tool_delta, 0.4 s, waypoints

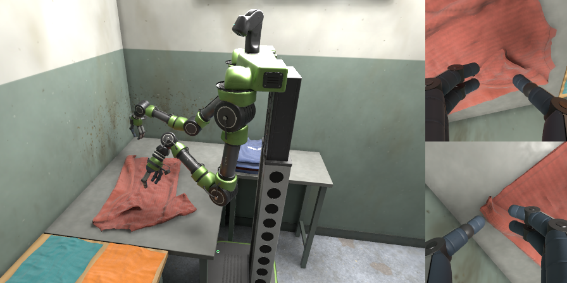R -489 769 1558, -5 100 1, 84 5 -55, 30, tips 0 -23 144, 12 24 145, -12 24 146. L -292 767 1041, -28 96 5, -50 -11 -86, 43, tips 0 31 145, 12 -30 146, -12 -29 146. Base. Camera 1760, 1 46 89, 100 -2 0

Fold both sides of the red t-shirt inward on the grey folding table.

R560608550499504504510t500494502i500504502m500504502 L584429520515513555499t500500500i500500500m500500500 B500500500
